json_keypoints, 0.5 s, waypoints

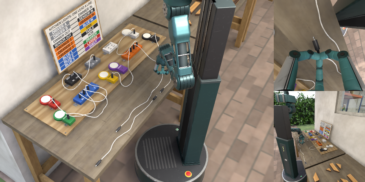R 82 -150 39, 0 0 -100, 17 99 0, 0, tips 0 -6 136, 6 3 137, -8 4 138. Base. Camera 407 1266 1346, -8 -70 -71, -99 11 1
{"arm": {"points": [81.9, -150.3, 159.1, 80.5, -159.9, 39.1, 83.9, -140.2, 39.2], "thumb": [0.0, -6.3, 136.1], "index": [5.8, 3.3, 137.5], "middle": [-7.7, 4.4, 137.6]}, "base": [0.0, 0.0, 0.000]}

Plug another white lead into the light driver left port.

{"arm": {"points": [164.3, -215.1, 198.8, 173.5, -219.3, 78.6, 178.6, -194.5, 80.8], "thumb": [0.0, 6.2, 126.6], "index": [-12.3, -7.2, 120.3], "middle": [10.5, -6.2, 120.8]}}
